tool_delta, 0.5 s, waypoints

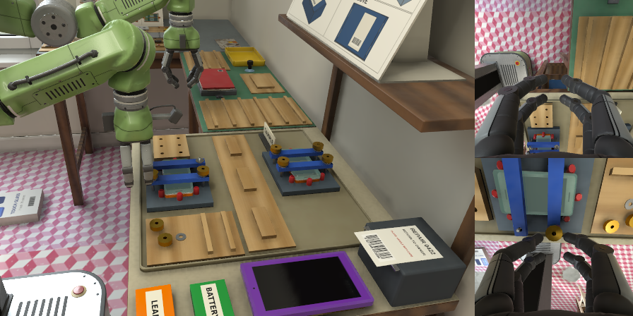R -176 449 664, 0 100 0, 26 0 -96, 31, tips 18 -24 147, 18 23 146, -18 24 147, -18 -23 147. L -129 391 1037, 0 100 0, 99 0 17, 21, tips 19 19 147, 18 -18 146, -18 -18 146, -18 18 146. Base. Camera 512, 3 52 85, 100 -5 0

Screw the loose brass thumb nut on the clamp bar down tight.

R510502500500500495501i500500500m500500500r500500500 L500500500t500500500i500500500m500500500r500500500 B500500500
